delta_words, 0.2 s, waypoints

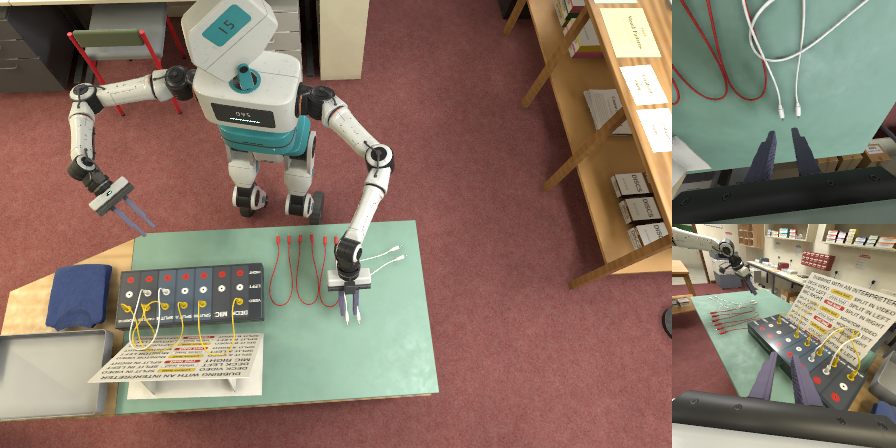R -562 1308 499, 67 48 -57, -65 0 -76, 26. L 74 1420 268, 4 87 -50, 100 1 8, 29. Base. Camera 1507, 2 93 37, 100 -2 0

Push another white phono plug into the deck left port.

R tipaway 0 L left 1 down 4 B500500500
